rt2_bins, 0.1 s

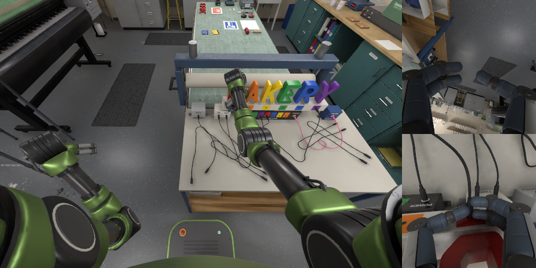R 746 -194 105, 3 14 -99, -8 99 14, 2, tips 0 -8 125, 12 11 130, -12 11 131. L 424 489 188, 48 -12 -87, -10 98 -19, 21, tips 0 20 130, 12 -18 131, -12 -18 131. Base. Head 0 55. Camera 104 1 774, 57 0 -82, 0 -100 0

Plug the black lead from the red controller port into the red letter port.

0 128 128 128 128 128 128 255 128 121 132 128 135 131 128 135 131 128 128 128 128 128 128 213 128 128 128 128 128 128 128 128 128 128 128 128 128 128
